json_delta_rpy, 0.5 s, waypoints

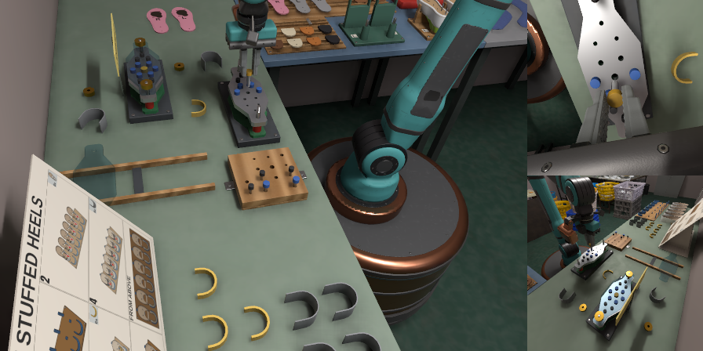R 453 -63 897, 0 0 -100, 100 6 0, 17. Camera 650 865 1512, -19 -67 -72, -98 20 7

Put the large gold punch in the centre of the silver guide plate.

{"arm": {"position": {"x": 0.5, "y": 1.0, "z": -18.2}, "rotation": {"roll": -0.1, "pitch": -0.1, "yaw": 0.0}, "grip": 0.13}}
